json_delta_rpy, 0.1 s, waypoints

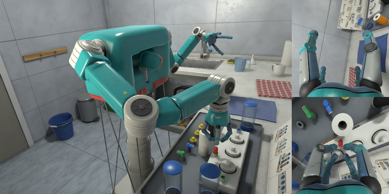R 461 -99 118, 1 1 -100, 94 33 1, 26, tips 0 -20 123, 19 0 123, 0 19 123, -19 0 123. L 299 500 361, 82 -52 -23, -56 -72 -41, 126, tips 0 73 123, 73 0 123, 0 -73 123, -73 0 123. Base. Camera 603 -714 566, -54 74 -40, 82 56 -7

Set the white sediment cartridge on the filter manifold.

{"right": {"position": {"x": 0.5, "y": 1.1, "z": 3.6}, "rotation": {"roll": 0.0, "pitch": 0.1, "yaw": 0.0}, "grip": 0.21, "thumb": {"thumb_x": 0.0, "thumb_y": 1.0, "thumb_z": -1.1}, "index": {"index_x": 0.1, "index_y": 0.0, "index_z": -0.2}, "middle": {"middle_x": 0.0, "middle_y": 0.5, "middle_z": -0.8}, "ring": {"ring_x": 0.0, "ring_y": 0.0, "ring_z": -0.8}}, "left": {"position": {"x": -0.2, "y": -0.3, "z": -0.9}, "rotation": {"roll": 0.0, "pitch": -0.1, "yaw": 0.1}}, "base": {"forward": -0.1, "left": 0.0, "turn_left": -0.1}}
